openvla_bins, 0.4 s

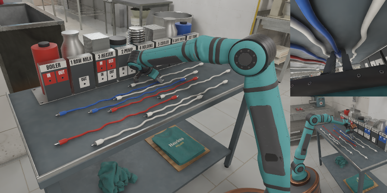R 83 -93 1245, 56 40 73, -59 -42 69, 16. Camera 568, 2 -86 -51

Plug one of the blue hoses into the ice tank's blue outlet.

166 119 95 128 128 128 1
